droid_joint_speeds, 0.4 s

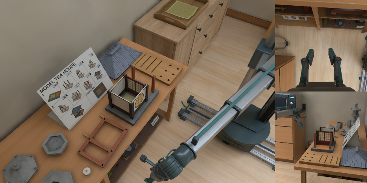R joints 15 90 275 275 -20 -83 72, 1035 -335 84, 3 -36 -93, -100 -8 0, 46. Torso joints 573. Base. Camera 1373 -176 1182, -52 -35 -78, -56 83 0

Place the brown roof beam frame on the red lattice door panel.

[0.00, 0.00, 0.002, 0.002, 0.00, 0.00, 0.00, 0.52, 0.000, -0.002, -0.107, 0.000]
